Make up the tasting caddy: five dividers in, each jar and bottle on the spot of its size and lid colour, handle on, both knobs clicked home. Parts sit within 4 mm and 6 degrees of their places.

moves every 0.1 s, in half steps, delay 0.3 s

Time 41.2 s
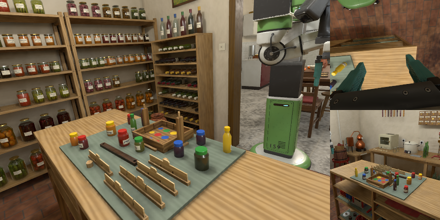C517 R634540392500600500574500433094e706493432

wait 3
Re502496500
Re502492498
R500502500e504490497
Re504490497
Re502488498
Re504486499
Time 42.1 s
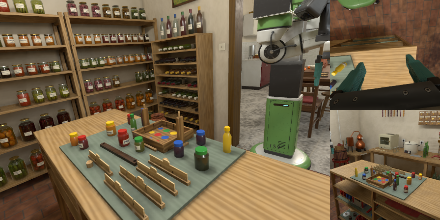C517 R634540392500600500574500433094e706491431

Re504484497
Re504482497
Re504482497
Re502482498
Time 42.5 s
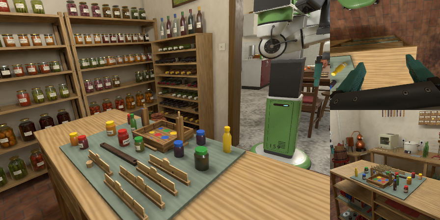C517 R634540392500600500574500433094e707488431

Re502482498
Re502482498
Re502480498
Re502480498
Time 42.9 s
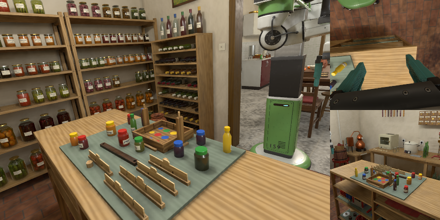C517 R634540392500600500574500433094e707484430

Re502482498
Re502482500
Re502482498
Re502484498
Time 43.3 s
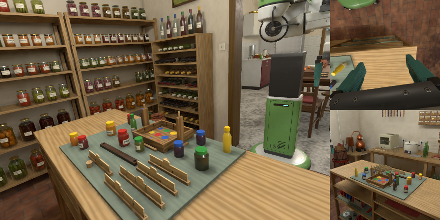C517 R634540392500600500574500433094e708480430

hold
R500498502e500490500
Re500488500
Re500486498
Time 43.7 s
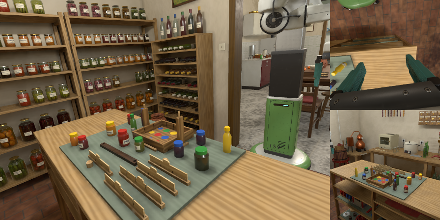C517 R634540392500600500574500433094e708477430

Re500492498
hold
R500498500e502500502
hold
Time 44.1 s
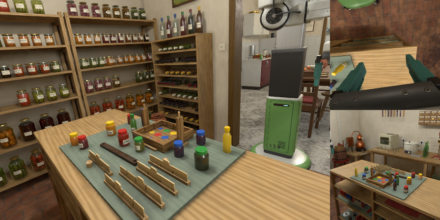C517 R634540393500600500574500433094e708475430

hold
hold
hold
B501499500
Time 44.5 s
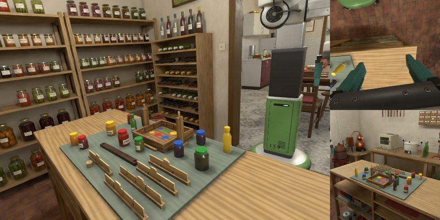C517 R634540392500600500574500433094e708475430

B504497499
B510492497
B517487496
B523483495
B528479493
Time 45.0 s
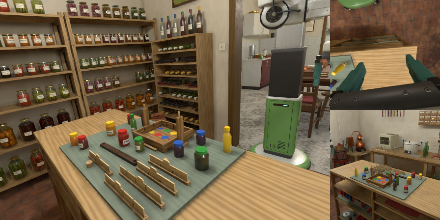C517 R633540392500600500574500433094e705475429

B532475492
B536473491
B538471491
B539470491
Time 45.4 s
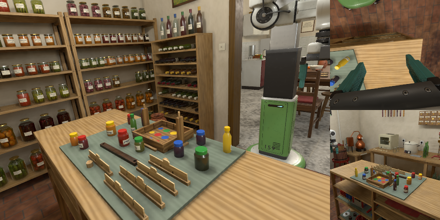C517 R616540391500600500573500431094e688475426

B539470490
B538471490
B536473491
B532475492
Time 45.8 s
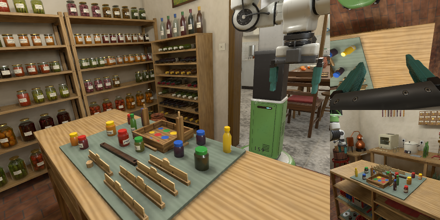C517 R591540389500600500571500429094e663475422

B528478493
B523483495
B517487496
B511492497
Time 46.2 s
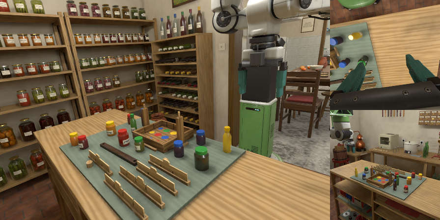C517 R568540389500600500569500428094e642475420

hold
hold
hold
hold
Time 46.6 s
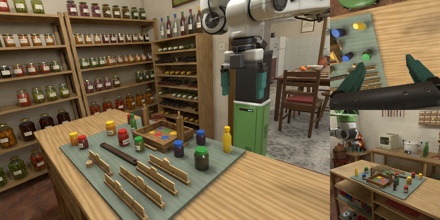C517 R558540388500600500568500427094e634475419

hold
hold
E500502
E501517
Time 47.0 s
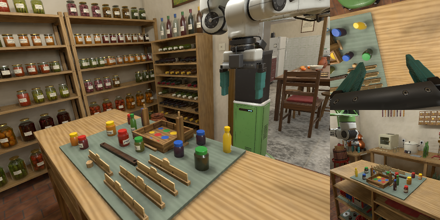C517 R558540388500600500568500427094e635475419

E503541
E504559
E504558
hold
hold
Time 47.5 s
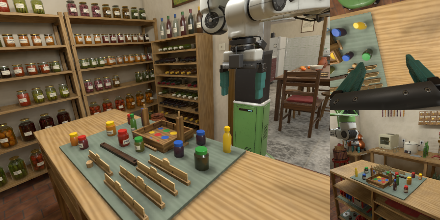C517 R558540388500600500568500427094e635475419

hold
hold
hold
hold
